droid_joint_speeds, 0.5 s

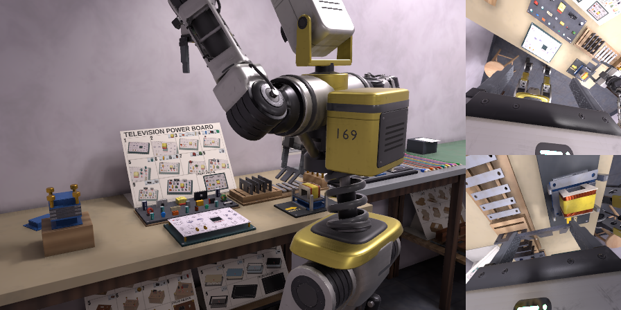R joints 96 81 -111 110 -87 68 -45, 379 -359 130, 5 16 -99, -95 31 0, 96. L joints 142 1 -120 59 -33 99 -132, 441 10 492, 0 0 -100, 0 -100 0, 110. Torso joints 458. Base. Camera -434 782 489, 68 -70 -22, -72 -70 -2

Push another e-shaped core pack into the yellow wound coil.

[-0.10, 0.78, -0.28, -0.50, 1.38, -0.08, -1.93, 0.22, 0.00, 0.00, 0.00, -0.01, 0.00, 0.00, 0.00, 0.00, 0.000, 0.000, 0.000, 0.000]
